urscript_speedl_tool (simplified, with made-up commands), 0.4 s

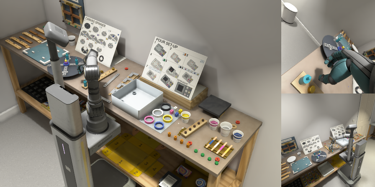R -417 1292 1921, 0 100 0, -79 -1 61, 32, tips 12 17 105, 20 62 105, 6 62 105. Base. Camera 2248, 0 61 79, 100 1 0

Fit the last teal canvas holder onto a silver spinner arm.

speedl(in_tool([0.025, -0.048, 0.024, 0.00, 0.01, -0.20]), a=5)
rq_move(152)
set_thumb([0.000, 0.000, 0.000])
set_index([0.000, 0.000, 0.000])
set_middle([0.000, 0.000, 0.000])
set_base([0.000, 0.000, 0.000])
